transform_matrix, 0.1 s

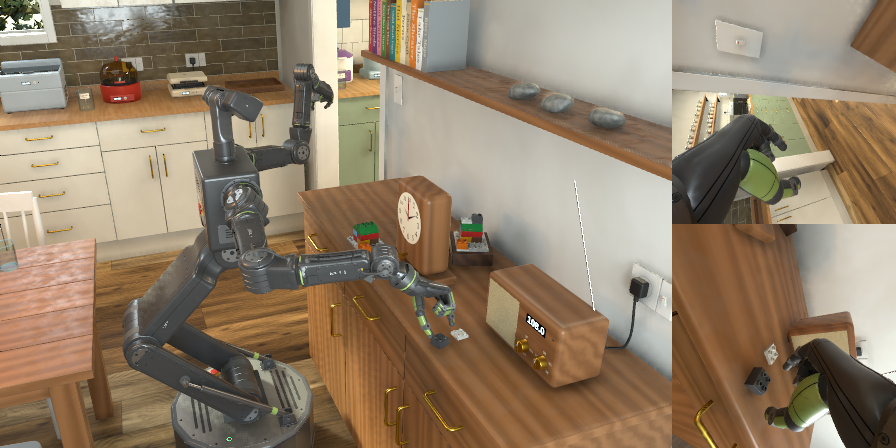R 412 -699 55, 18 -49 -85, 94 34 0, 38, tips 15 10 124, 15 83 125, 7 44 74, -10 40 66, -21 39 60. L 481 539 303, -8 61 -79, -99 -12 1, 26, tips 15 -18 124, 15 -75 126, 7 -43 74, -10 -40 66, -22 -39 59. Base. Camera -191 -1800 888, 27 87 -41, 95 -31 -2
right matrix: -0.291 0.940 0.178 0.412 0.801 0.341 -0.492 -0.699 -0.523 -0.001 -0.852 0.055; gripper: 0.038; thumb: 0.015 0.010 0.124; index: 0.015 0.083 0.125; middle: 0.007 0.044 0.074; ring: -0.010 0.040 0.066; little: -0.021 0.039 0.060
left matrix: 0.091 -0.993 -0.079 0.481 -0.783 -0.120 0.610 0.539 -0.615 0.006 -0.789 0.303; gripper: 0.026; thumb: 0.015 -0.018 0.124; index: 0.015 -0.075 0.126; middle: 0.007 -0.043 0.074; ring: -0.010 -0.040 0.066; little: -0.022 -0.039 0.059
base: 0.000 0.000 0.000

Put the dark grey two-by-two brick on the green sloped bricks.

right matrix: -0.291 0.940 0.178 0.412 0.801 0.342 -0.492 -0.697 -0.524 -0.001 -0.852 0.055; little: -0.021 0.039 0.059
left little: -0.021 -0.039 0.059
base: 0.000 0.000 0.001
